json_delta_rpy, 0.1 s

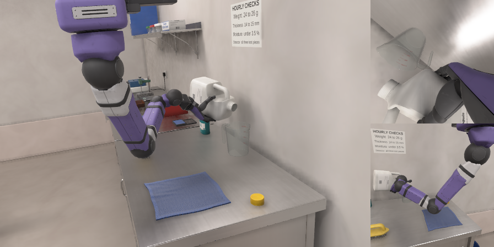R 501 411 220, 97 21 10, 5 23 -97, 93, tips 10 -9 122, 22 110 116, 5 110 121, -12 112 115, -27 105 96. Base. Camera -23 -895 579, 26 92 -29, 95 -30 -8

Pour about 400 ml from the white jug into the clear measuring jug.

{"arm": {"position": {"x": 0.5, "y": 0.1, "z": 0.4}, "rotation": {"roll": 0.7, "pitch": 0.8, "yaw": -0.1}, "grip": 0.96}}
